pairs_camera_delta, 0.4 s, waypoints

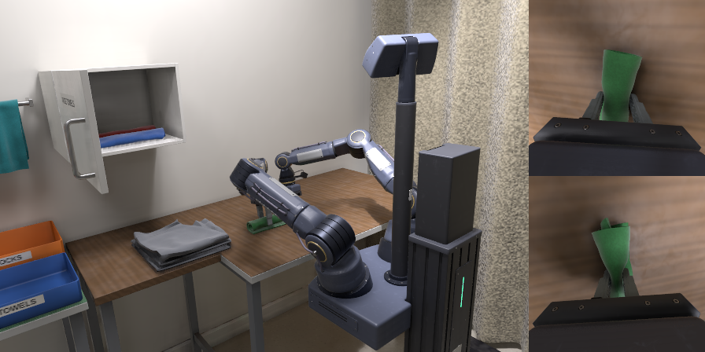R 117 154 1713, 15 98 15, 55 4 -83, 20. L 6 183 1640, 15 98 14, -56 -3 83, 47. Base. Camera 665, -6 -96 -28

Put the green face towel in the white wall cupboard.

R: position x=+0 y=+1 z=-1 rotation rx=-0.3 ry=+0.0 rz=+0.1 grip=-2 | L: position x=+0 y=+1 z=+0 rotation rx=+0.2 ry=+0.1 rz=-0.3 grip=-6 | base forward=+0 left=+0 turn_left=+0.0
